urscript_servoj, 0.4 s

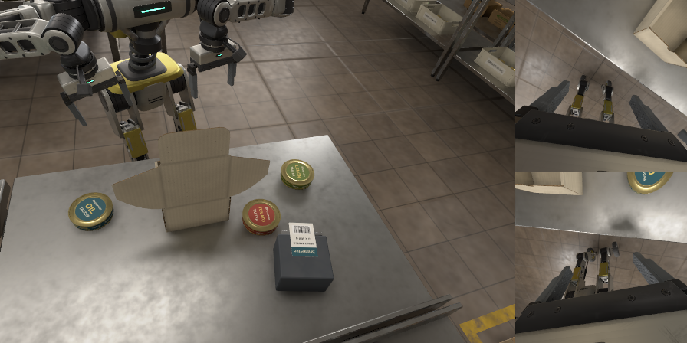R joints 103 75 -86 125 -70 94 -123, 331 -257 188, -1 18 -98, -7 -98 -18, 110. L joints 103 17 -84 96 -77 98 -100, 403 17 209, 0 0 -100, 0 -100 0, 110. Torso joints 433. Base. Camera 1047 -423 745, -46 48 -75, 62 77 12
servoj([1.8034, 1.3042, -1.4959, 2.1870, -1.2288, 1.6390, -2.1445]) # right
rq_move(0) # right
servoj([1.7907, 0.3052, -1.4691, 1.6673, -1.3437, 1.7150, -1.7526]) # left
rq_move(0) # left
set_torso([0.433])
set_base([0.000, 0.000, 0.0000])

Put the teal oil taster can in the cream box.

servoj([1.9588, 1.2182, -1.6675, 2.1834, -1.2685, 1.6647, -2.1378]) # right
servoj([1.7920, 0.3052, -1.4677, 1.6665, -1.3421, 1.7163, -1.7530]) # left
